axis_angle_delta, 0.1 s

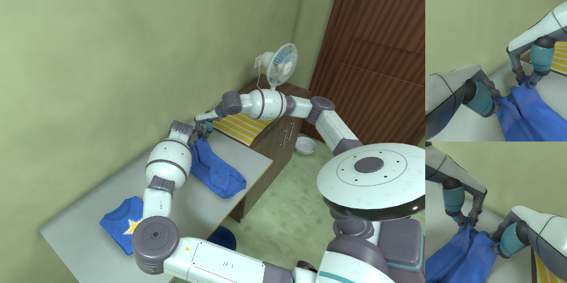R 829 -242 115, 3 21 -98, 100 1 3, 2, tips 22 42 154, 30 63 155, 6 66 155. L 855 -141 114, -7 -19 -98, -90 43 -2, 0, tips 22 -43 154, 31 -63 155, 6 -63 155. Camera 267 518 970, 40 -61 -69, -84 -54 0

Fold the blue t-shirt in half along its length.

right position: -1.6 0.4 1.7; rotation: -0.59 -0.38 -0.71 0.7; gripper: 0.0; thumb: 0.2 2.5 -0.8; index: -0.1 -1.5 -0.6; middle: 0.0 -0.7 -0.4
left position: -1.5 0.5 1.6; rotation: 0.35 -0.39 -0.85 0.9; gripper: 0.0; thumb: 0.1 -2.0 -0.6; index: -0.2 1.3 -0.5; middle: 0.1 0.6 -0.3
